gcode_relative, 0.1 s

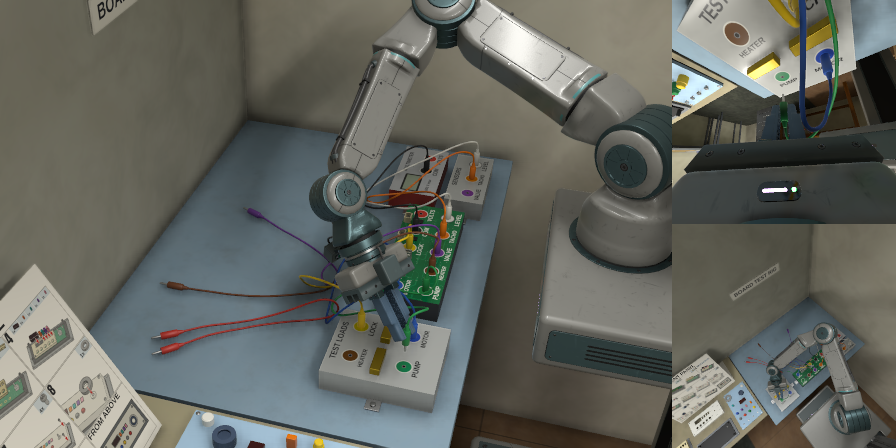R 363 203 110, -55 33 -77, -51 -86 -1, 10. Base. Camera 215 1172 1008, 21 -78 -58, -96 -26 1

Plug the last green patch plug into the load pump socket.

G91 G1 X-0.3 Y0.0 Z-5.5 A-0.1 B0.2 C-0.1 S0.4
